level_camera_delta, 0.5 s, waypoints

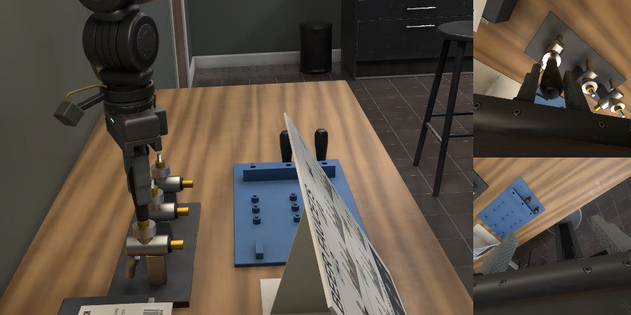R 98 41 1326, 0 100 0, 36 0 93, 110. L -154 386 791, 0 100 0, -41 0 91, 34. Camera 552, -2 40 92, 100 5 0

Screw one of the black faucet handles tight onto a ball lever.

R500500500 L500499499500512500466
